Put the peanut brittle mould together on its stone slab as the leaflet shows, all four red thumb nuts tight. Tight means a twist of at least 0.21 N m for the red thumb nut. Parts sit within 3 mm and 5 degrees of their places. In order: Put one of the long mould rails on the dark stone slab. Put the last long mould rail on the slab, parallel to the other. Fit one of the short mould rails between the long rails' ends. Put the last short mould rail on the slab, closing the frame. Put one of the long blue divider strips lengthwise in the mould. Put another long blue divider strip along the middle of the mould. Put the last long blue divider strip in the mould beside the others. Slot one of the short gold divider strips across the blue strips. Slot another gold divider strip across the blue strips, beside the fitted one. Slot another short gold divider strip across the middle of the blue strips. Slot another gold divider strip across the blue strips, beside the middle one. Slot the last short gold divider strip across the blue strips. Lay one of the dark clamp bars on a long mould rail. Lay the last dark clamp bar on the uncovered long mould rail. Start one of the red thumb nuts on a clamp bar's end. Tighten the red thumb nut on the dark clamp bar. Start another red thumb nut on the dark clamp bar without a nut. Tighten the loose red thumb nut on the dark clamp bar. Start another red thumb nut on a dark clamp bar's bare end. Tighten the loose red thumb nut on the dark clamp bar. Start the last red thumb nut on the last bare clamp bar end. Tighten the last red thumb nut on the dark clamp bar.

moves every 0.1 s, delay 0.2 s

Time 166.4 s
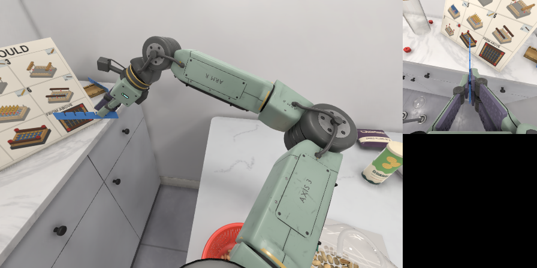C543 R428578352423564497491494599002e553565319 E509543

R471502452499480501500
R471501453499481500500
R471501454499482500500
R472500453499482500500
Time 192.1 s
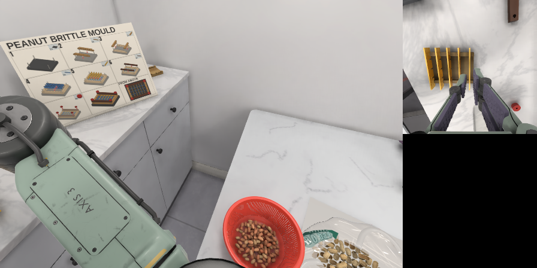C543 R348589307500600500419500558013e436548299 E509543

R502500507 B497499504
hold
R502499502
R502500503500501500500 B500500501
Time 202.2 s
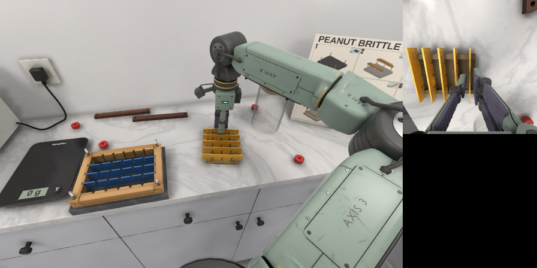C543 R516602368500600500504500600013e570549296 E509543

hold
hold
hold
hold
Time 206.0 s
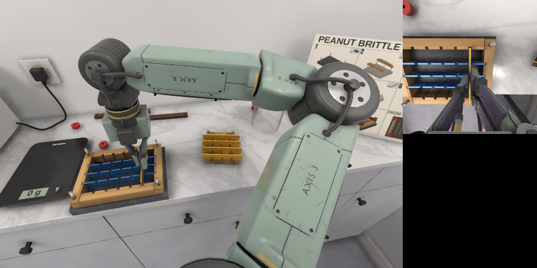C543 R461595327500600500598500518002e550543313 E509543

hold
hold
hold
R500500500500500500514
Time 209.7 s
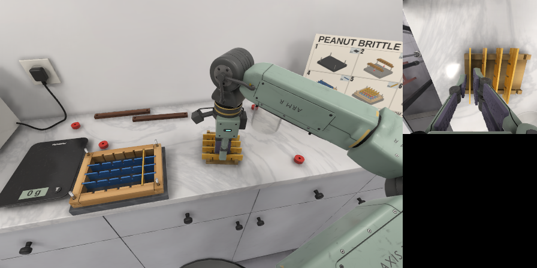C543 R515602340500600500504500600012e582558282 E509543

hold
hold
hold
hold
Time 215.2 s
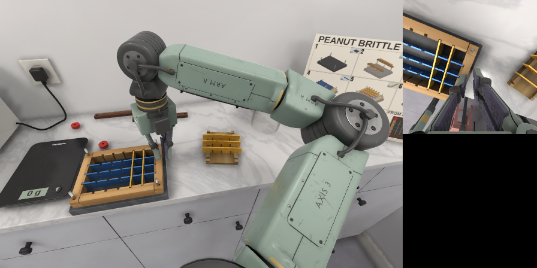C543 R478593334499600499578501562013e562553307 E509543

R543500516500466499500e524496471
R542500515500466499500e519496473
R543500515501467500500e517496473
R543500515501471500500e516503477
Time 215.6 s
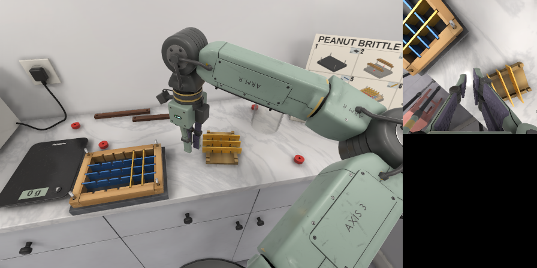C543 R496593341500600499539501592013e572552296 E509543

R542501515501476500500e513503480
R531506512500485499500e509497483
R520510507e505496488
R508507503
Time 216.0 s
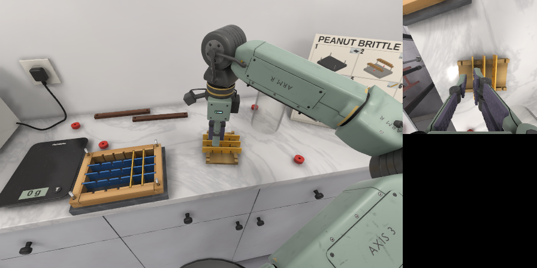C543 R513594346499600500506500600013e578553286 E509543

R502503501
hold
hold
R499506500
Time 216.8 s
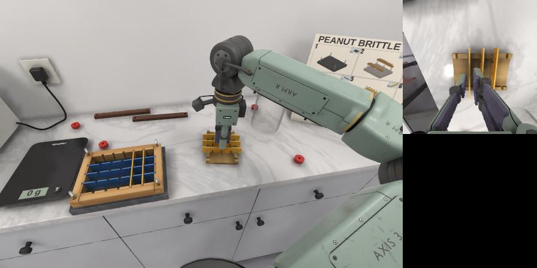C543 R515600347500600500504500600013e579554285 E509543

R500503500
hold
R500500500500500500487
hold
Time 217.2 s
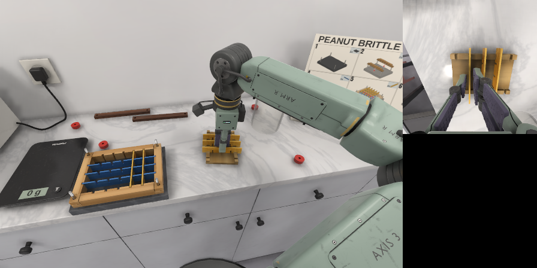C543 R515602347500600500504500600013e579555285 E509543

hold
hold
hold
hold
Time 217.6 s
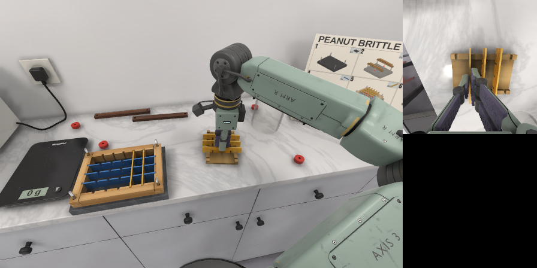C543 R515602347500600500504500600003e579555285 E509543

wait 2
R499491500
R497480499500501500500
R489467496500502500500
R480460492500505500500
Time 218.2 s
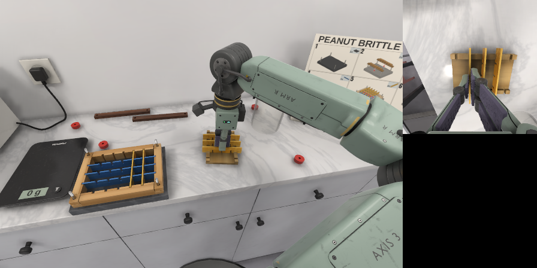C543 R515599347500600500504500600002e579553285 E509543

R466464489500514500500
R456476486500523500500
R453490484500529500500e479482518
R452496484500532501500e481495524
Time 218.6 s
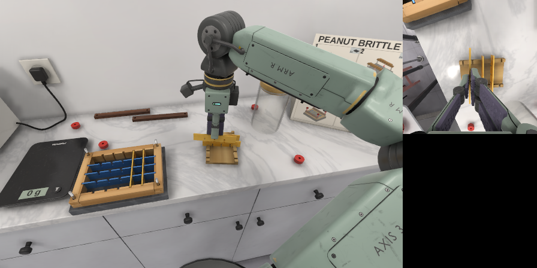C543 R504585344500600500519500598002e571541289 E509543

R452499484500533501500e478496526
R451500483500534501500e475499529
R452500483500533500500e472503532
R452501484499533501500e469502531
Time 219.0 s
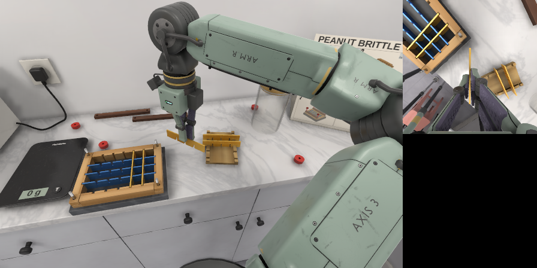C543 R484583337501600501561499579002e562539299 E509543

R452500484499533501500e466503531
R451500483500533501500e463503530
R451505483501527500500e460505529
R455510485500519500500e462501522
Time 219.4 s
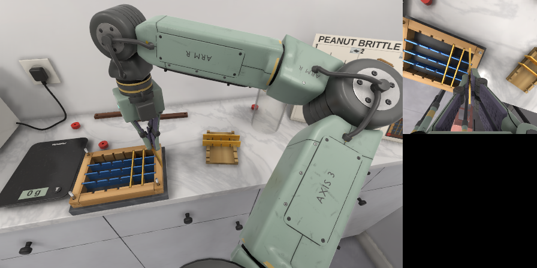C543 R463583329500600500591500541002e547540313 E509543

R470516490500510501500e476501513
R487519496500504501500
R498514500
hold
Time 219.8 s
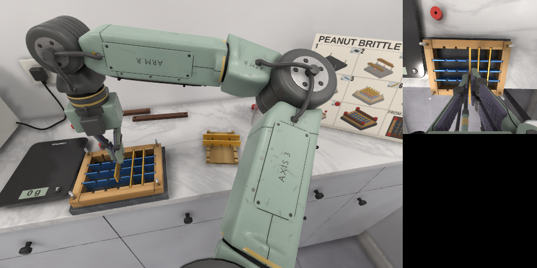C543 R447588324501600500598499519002e536540320 E509543

R501501500
hold
hold
R500502500500500499500
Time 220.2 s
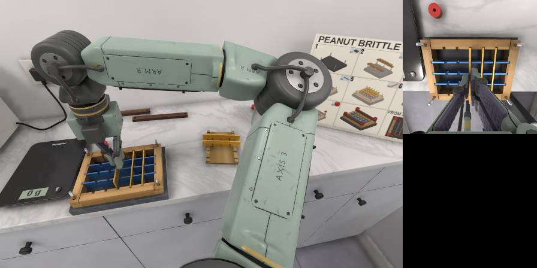C543 R447590324500600500598500518002e536541320 E509543

R500504500
R500505500500500499500
R500506500
R500507500
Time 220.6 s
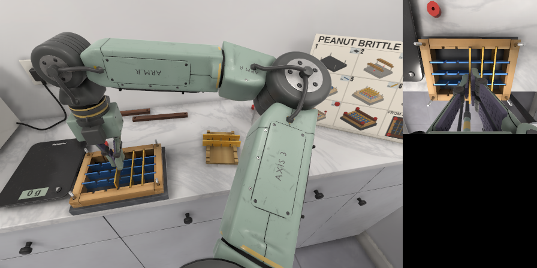C543 R447592324501600500598499518002e536541320 E509543

R500509500
R500509500
R500508500
hold
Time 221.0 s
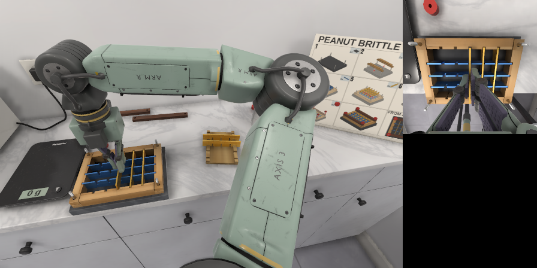C543 R447595324502600500598498518002e536542321 E509543

R500501500
hold
hold
R500500500500500500514
R500500500500500500507
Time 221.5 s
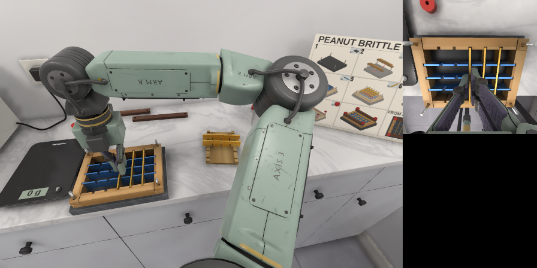C543 R447596324502600500598498518002e536543321 E509543

hold
hold
hold
hold
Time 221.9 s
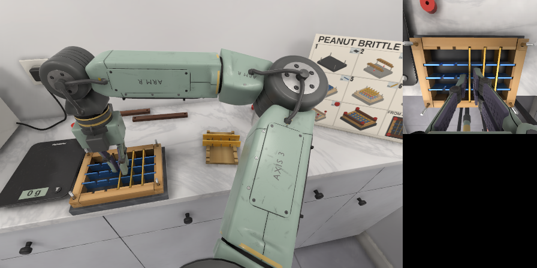C543 R447596324501600500598499518013e536543321 E509543

R504494502500499500500
R511488504500498500500
R524489510500493500500
R536495516500487500500
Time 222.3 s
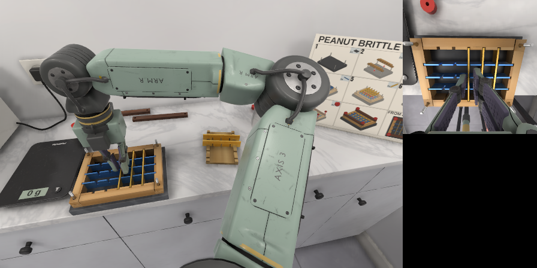C543 R449594325501600500598499520013e538542320 E509543

R543499519500480500500
R544500519500474500500
R543500519500471500500e532519485
R542501519500470500500e531509479
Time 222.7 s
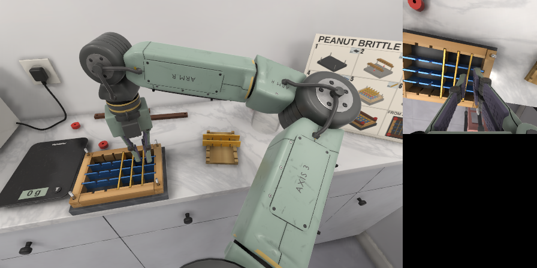C543 R466593332501600500589499546013e552550315 E509543

R543501519500470500500e529500474
R543500519500470499500e526500475
R543499519500470499500e523499475
R542500519500470500500e521496474
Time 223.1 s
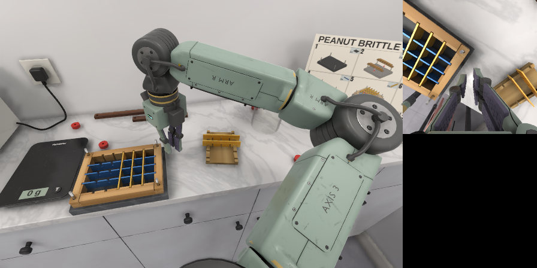C543 R484593340500600500561500579013e564553305 E509543

R542500519500470500500e518497476
R542500518500471500500e515498479
R543500519500475500500e514498479
R541501518501482500500e511502484
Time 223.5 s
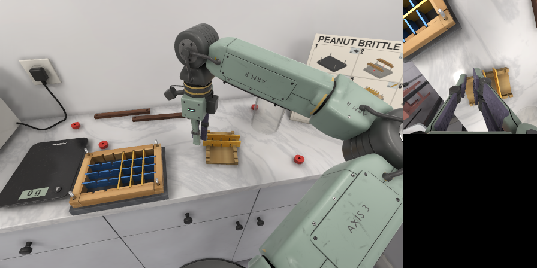C543 R502593348499600500522500598013e572552295 E509543

R531506513501490499500
R518510508500495499500
R507508503
hold
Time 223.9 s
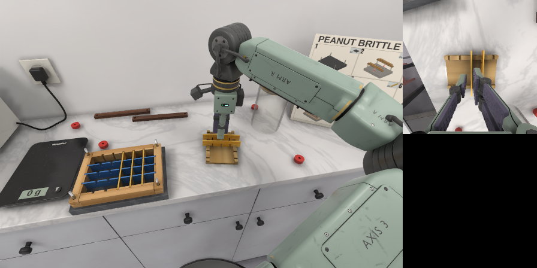C543 R515595354499600500504500600013e576554290 E509543

hold
R499500500
hold
hold
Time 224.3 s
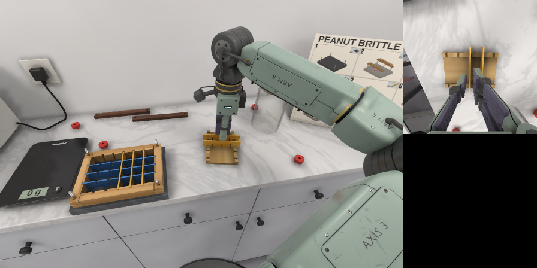C543 R516596354500600500504500600013e576555290 E509543

R500506500
R500512500
R500515500500501500500
R500513500
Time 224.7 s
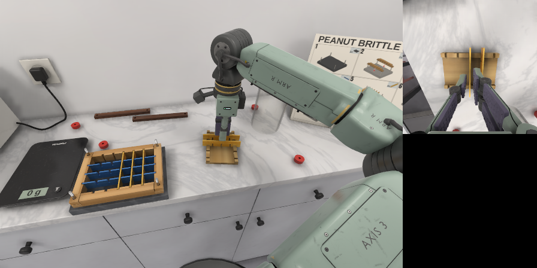C543 R516598354500600500504500600013e577556290 E509543

R500507500
hold
hold
R500500500500500500487
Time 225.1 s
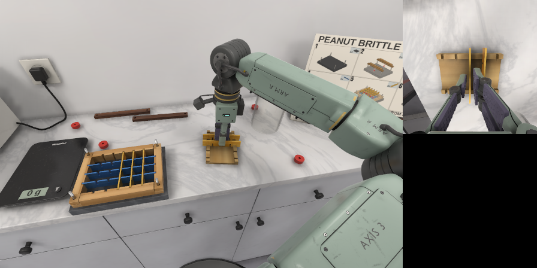C543 R516602354500600500505500600013e577557290 E509543

hold
hold
hold
hold
hold
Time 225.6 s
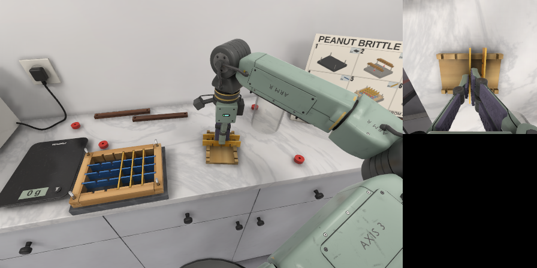C543 R516602354500600500505500600003e577557290 E509543

hold
hold
R499492500
R498482499
R491468497
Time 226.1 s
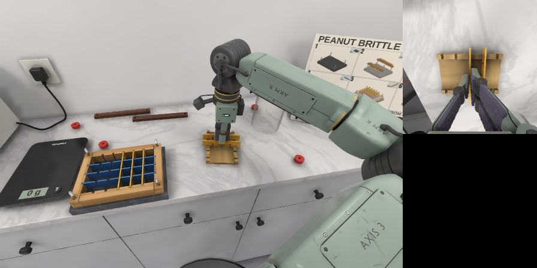C543 R515601354500600500505500600002e577557290 E509543

R482460493500503500500
R469465487500510500500
R458475483500518500500
R453487481500524500500
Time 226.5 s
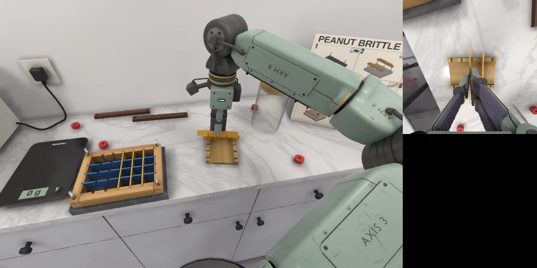C543 R508586351500600501511499599002e573548292 E509543

R453495480499528500500e481483514
R453499480499530501500e480493520
R453500481500529501500e479500524
R453500481500529501500e476502526
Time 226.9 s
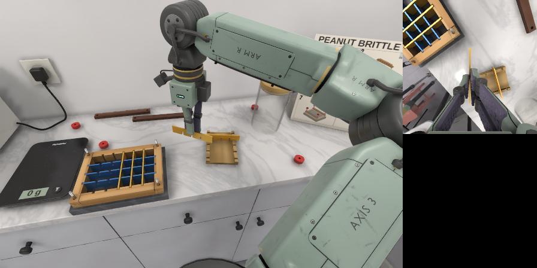C543 R488583343501600500549500587002e564540298 E509543

R452500480500530500500e473499526
R453501480500529500500e470499526
R453500480500529501500e467501526
R453500480500529501500e464500525
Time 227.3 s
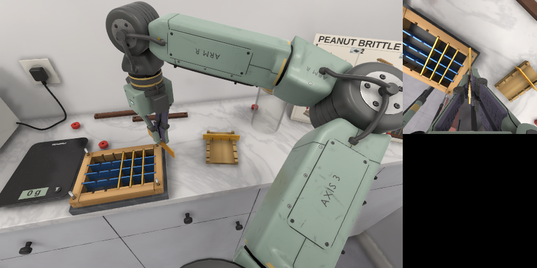C543 R468583334501600500580499560002e552539309 E509543

R453501481500528501500e461501524
R453505481500522500500e460501522
R458510483500514500500e461509522
R472516488500507501500e475514517
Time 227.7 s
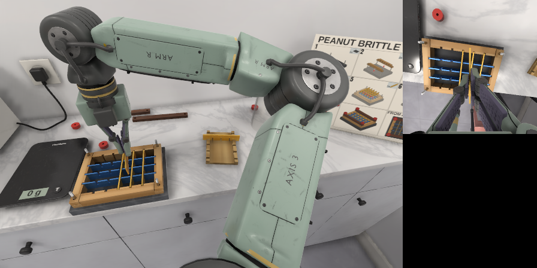C543 R447584326501600500597499525002e535540319 E509543

R489520495
R499513499
hold
hold
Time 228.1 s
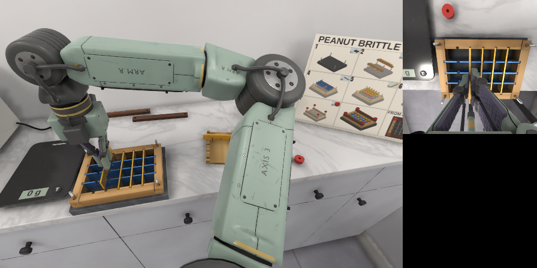C543 R440590323500600500598500519002e529544324 E509543

R500500500
R500501500
R500502500499501501500
R500504500
R501506500500500501500
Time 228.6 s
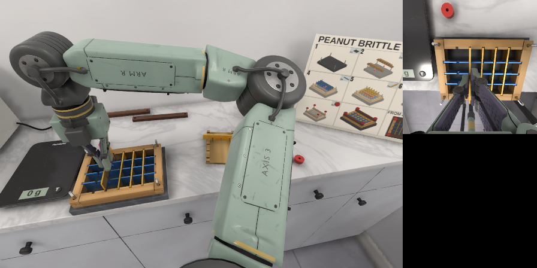C543 R440591323499600500598501518002e530544324 E509543

R500506500
R500507500
R500509500
R500509500
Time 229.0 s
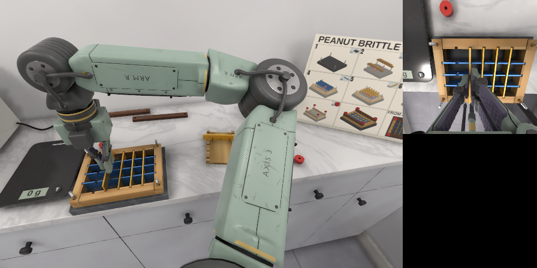C543 R440593323499600500598501519002e530546325 E509543

R500508500
hold
hold
R500500500
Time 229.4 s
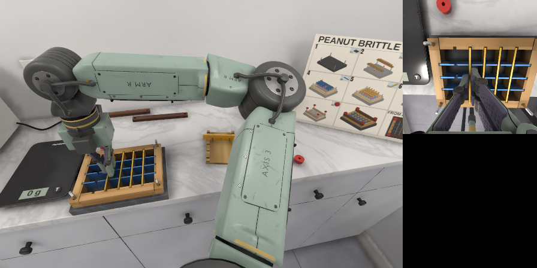C543 R440597323499600500598501519002e531547325 E509543

hold
R500500500500500500514
R500500500500500500507
hold
hold
